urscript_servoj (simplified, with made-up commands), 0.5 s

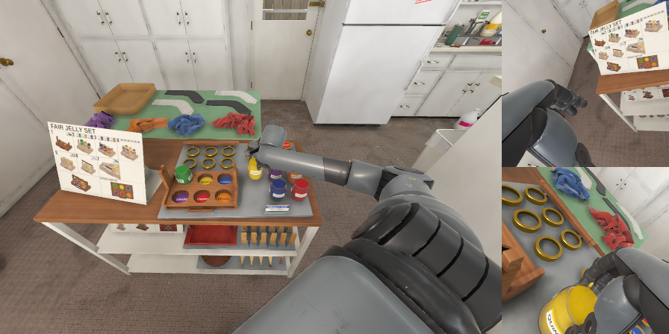R joints 11 64 -27 105 32 -57 53, 580 -392 126, -1 0 -100, 97 -24 -1, 52, tips 16 11 124, 27 80 125, 6 80 125, -13 40 60. L joints -3 65 43 133 77 -103 25, 417 420 445, 0 0 -100, -100 0 0, 96, tips 17 13 122, 29 -106 123, 6 -107 125, -18 -107 121. Torso joints 737. Base. Head -35 46. Camera 117 -47 693, 57 -39 -72, -57 -82 0
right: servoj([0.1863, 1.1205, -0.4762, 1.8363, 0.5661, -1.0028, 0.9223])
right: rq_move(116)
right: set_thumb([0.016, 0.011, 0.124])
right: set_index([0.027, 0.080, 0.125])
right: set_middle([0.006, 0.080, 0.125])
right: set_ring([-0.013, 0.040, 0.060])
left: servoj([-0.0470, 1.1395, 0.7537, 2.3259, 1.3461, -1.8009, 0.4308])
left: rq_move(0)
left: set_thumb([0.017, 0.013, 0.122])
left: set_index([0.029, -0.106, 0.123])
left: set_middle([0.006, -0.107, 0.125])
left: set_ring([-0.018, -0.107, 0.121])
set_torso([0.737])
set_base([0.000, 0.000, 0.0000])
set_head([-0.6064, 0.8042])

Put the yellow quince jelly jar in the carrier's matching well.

right: servoj([0.3756, 1.2105, -0.4100, 1.9653, 0.7646, -1.2634, 0.9301])
right: rq_move(154)
right: set_thumb([0.018, 0.033, 0.121])
right: set_index([0.026, 0.069, 0.123])
right: set_middle([0.006, 0.068, 0.122])
right: set_ring([-0.013, 0.042, 0.058])
left: servoj([-0.0461, 1.1398, 0.7558, 2.3235, 1.3478, -1.8023, 0.4292])
set_torso([0.736])
set_base([0.000, 0.000, -0.0002])
set_head([-0.6048, 0.8034])
